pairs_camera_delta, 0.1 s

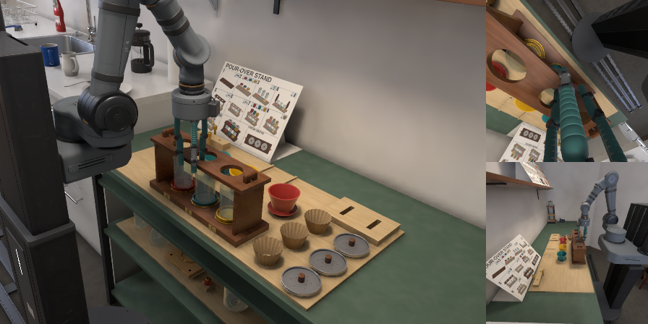R -137 0 1171, -5 89 46, -72 28 -63, 50. Base. Camera 1500, 5 -89 -46

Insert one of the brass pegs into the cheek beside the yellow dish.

position x=+1 y=-11 z=-5 | base forward=+0 left=+0 turn_left=+0.0
